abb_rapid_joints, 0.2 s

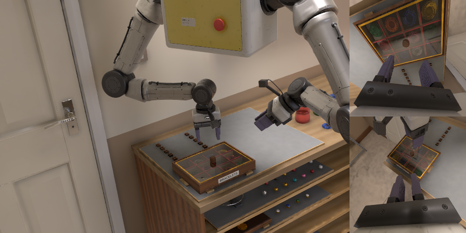R joints -30 39 -35 134 57 -69 104, 72 -93 224, -32 70 -64, 91 41 0, 18. L joints -23 31 -67 128 -10 -91 -69, 26 96 148, 0 0 -100, -66 75 0, 60. Torso joints 602. Base. Camera -1022 -697 864, 67 60 -43, 63 -77 -11
T_ROB_R: MoveAbsJ [-29.8,39.0,-35.2,133.5,57.3,-68.8,104.1], vmax, fine, tool0;
T_ROB_R: g_MoveTo 18.0;
T_ROB_L: MoveAbsJ [-23.1,31.4,-67.0,128.0,-10.0,-90.8,-68.7], vmax, fine, tool0;
T_ROB_L: g_MoveTo 59.9;
Set_torso [601.9];
Set_base [0.0,0.0,0.0];

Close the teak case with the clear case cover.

Stop;
